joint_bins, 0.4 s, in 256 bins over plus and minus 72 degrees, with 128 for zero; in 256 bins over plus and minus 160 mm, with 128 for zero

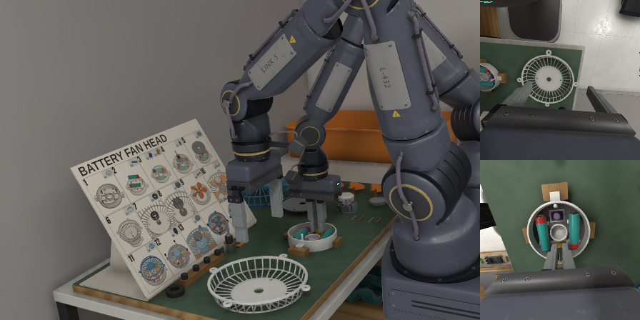R joints -39 48 -22 112 -4 30 115, 396 -61 44, -1 0 -100, 100 1 -1, 9. L joints -7 5 -9 122 -24 55 12, 341 259 186, 0 0 -100, 0 100 0, 110. Torso joints 520. Base. Camera -223 1109 590, 55 -79 -27, -83 -54 -11

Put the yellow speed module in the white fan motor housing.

128 128 128 128 128 128 128 56 128 128 128 128 128 128 128 255 128 128 128 128
